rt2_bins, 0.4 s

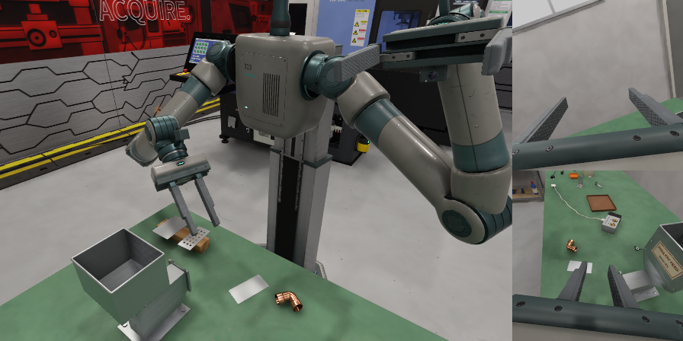R 509 182 163, 14 75 -65, 98 -21 -4, 43. L 474 518 547, 99 7 -7, 6 -98 -19, 128. Camera 810 624 593, -64 -60 -48, -69 72 1

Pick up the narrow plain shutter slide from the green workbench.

0 109 176 78 99 130 146 185 128 128 128 128 128 128 0
